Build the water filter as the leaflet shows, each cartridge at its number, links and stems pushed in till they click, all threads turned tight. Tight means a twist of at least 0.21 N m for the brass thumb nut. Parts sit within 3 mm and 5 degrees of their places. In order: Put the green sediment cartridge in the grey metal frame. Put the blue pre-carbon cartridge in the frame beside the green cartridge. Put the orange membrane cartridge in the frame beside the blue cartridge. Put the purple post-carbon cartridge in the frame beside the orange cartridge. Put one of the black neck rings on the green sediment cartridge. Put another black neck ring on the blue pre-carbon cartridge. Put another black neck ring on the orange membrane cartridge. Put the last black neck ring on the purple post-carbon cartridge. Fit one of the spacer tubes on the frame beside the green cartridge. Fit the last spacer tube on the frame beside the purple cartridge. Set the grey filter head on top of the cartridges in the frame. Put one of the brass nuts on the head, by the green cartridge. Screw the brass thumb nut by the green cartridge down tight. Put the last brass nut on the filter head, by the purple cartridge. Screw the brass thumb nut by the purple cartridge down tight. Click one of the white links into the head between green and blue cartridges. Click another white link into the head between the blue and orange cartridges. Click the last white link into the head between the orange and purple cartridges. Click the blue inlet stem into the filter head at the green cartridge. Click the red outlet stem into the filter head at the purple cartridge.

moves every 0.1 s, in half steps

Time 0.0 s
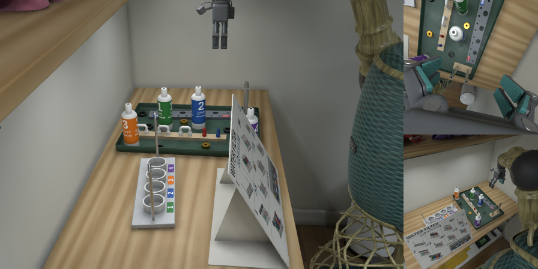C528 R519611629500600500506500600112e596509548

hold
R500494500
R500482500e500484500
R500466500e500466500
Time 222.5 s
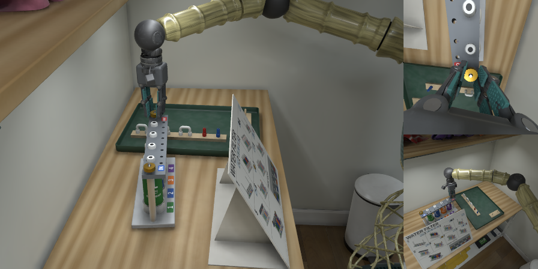C528 R466637545501600500406501535025e563568615

R500500500500606500500
R500500500500606500500e503484495
R500500500502606500500
R500500500502606500500e502484491
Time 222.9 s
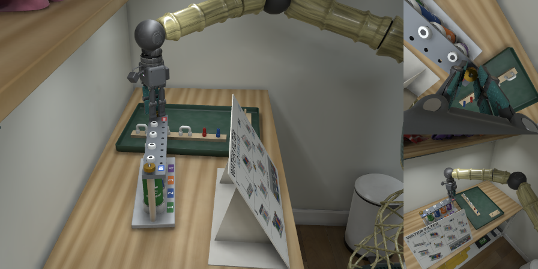C528 R466637545501600500451501587025e563564613

R500500498502606500500
R500500498500604500500e502482491
R500500500502604500500
R500500500502606500500e501480487
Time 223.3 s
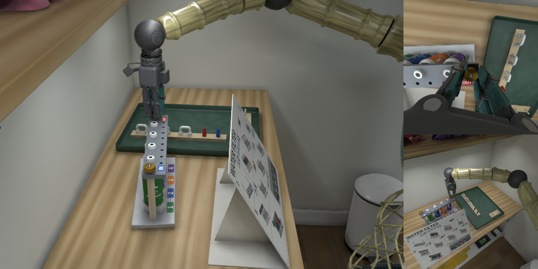C528 R466637545501600500536500593025e564560611

R502500500502606500500
R500500498502604500500e503480485
R500500498502604500500
R500500498500606500500e503480487
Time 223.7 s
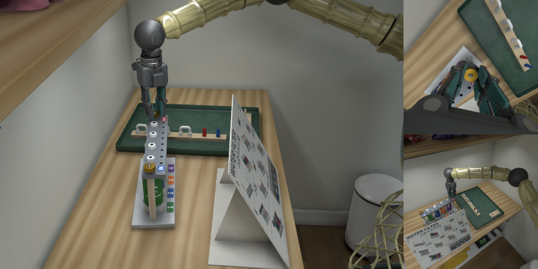C528 R466637545501600500592499540025e564556608

R500500500500604500500
R500500500502590500500e503482485
R500500500502574500500
R500500498500544500500
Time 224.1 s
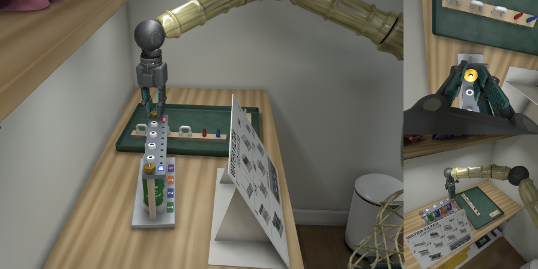C528 R466637545501600500597499474025e565552606

R500500498500516500500
hold
hold
R500498500500470500511
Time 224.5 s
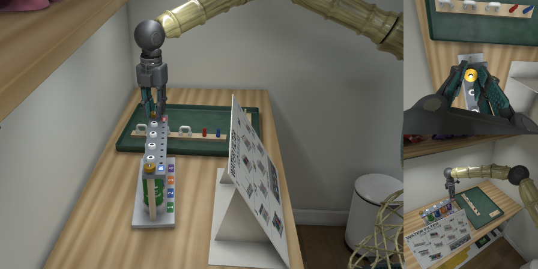C528 R466637545501600500594499467025e565551605

R500500500500436500500e497518513
R500500500500414500500
R502500500500402500500e495524517
R500498500500396500500
